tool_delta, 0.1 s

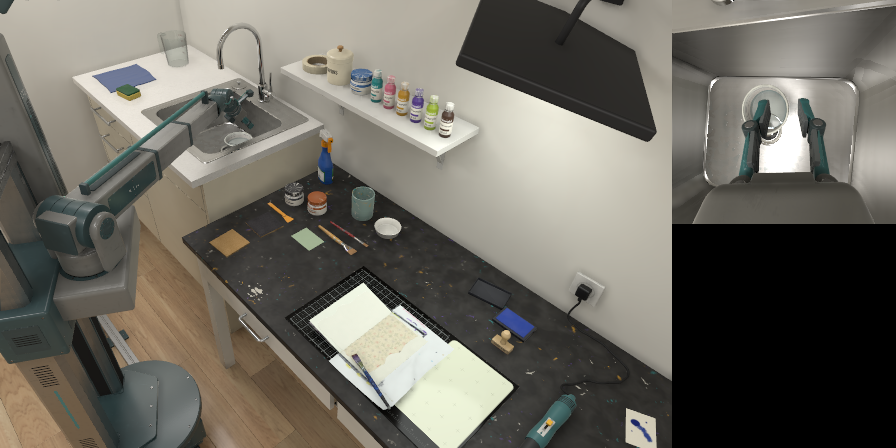R -358 1087 1900, 25 78 57, 74 23 -64, 36. Base. Camera 1222, 1 66 76, 100 -2 0

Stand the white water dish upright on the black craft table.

R460502525505491512500 B500500500
